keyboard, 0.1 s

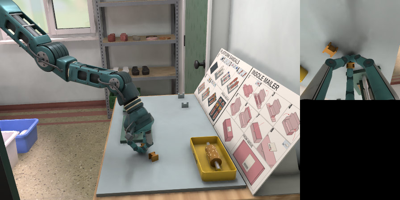R -46 481 773, 5 99 16, -70 -8 71, 16, tips 0 -7 153, 6 4 154, -30 17 152. Base. Camera 1413, -1 37 93, 100 4 0

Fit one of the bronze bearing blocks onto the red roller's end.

> d2 r9 w1 x6 thumb 0 2 -2 index -3 -1 -2 middle 3 -1 -1
